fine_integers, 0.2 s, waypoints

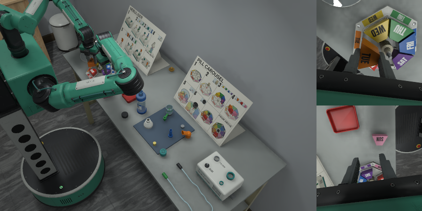R 441 -119 202, 0 1 -100, -100 -1 0, 42. L 434 136 91, 0 -1 -100, 63 -77 0, 37. Base. Camera 1 -1215 1239, 38 53 -76, 82 -57 1
44057,-11897,20166,-22254,22003,120,4188,43419,13563,9075,29527,10567,-104,3687,0,0,0

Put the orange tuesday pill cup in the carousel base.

44047,-12061,20265,-22295,22046,64,4188,43359,13470,8945,29494,10575,-112,2688,1,16,-3
